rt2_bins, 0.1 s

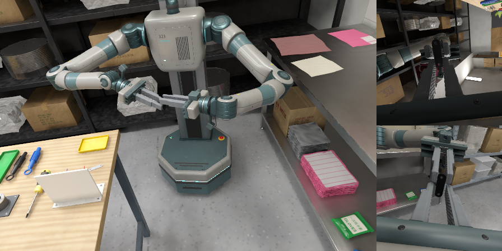R 567 18 177, 31 91 -28, 95 -33 -1, 25. L 574 35 204, -33 -94 -6, 94 -33 0, 15. Base. Camera 1381 312 736, -76 -19 -63, -14 98 -12

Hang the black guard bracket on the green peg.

0 128 128 128 128 128 128 206 128 128 128 128 128 128 255 128 128 128
